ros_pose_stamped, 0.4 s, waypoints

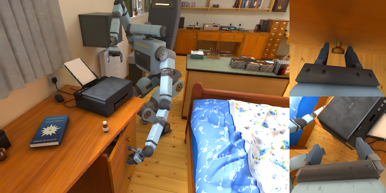R 461 124 675, 25 68 -69, 97 -23 12, 94. L 601 614 83, 52 -53 -67, -71 -71 0, 46. Camera 978 1384 1102, -47 -73 -50, -85 53 1
right_pose: {position: {x: 0.4612, y: 0.1243, z: 0.6747}, orientation: {x: -0.707, y: -0.587, z: -0.340, w: 0.199}}
right_gripper: {position: 0.0940}
left_pose: {position: {x: 0.6014, y: 0.6138, z: 0.0833}, orientation: {x: 0.845, y: -0.351, z: 0.373, w: 0.156}}
left_gripper: {position: 0.0461}

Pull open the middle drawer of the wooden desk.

right_pose: {position: {x: 0.4611, y: 0.1244, z: 0.6744}, orientation: {x: -0.707, y: -0.587, z: -0.340, w: 0.199}}
left_pose: {position: {x: 0.6014, y: 0.6136, z: 0.0834}, orientation: {x: 0.845, y: -0.351, z: 0.373, w: 0.156}}
left_gripper: {position: 0.0061}
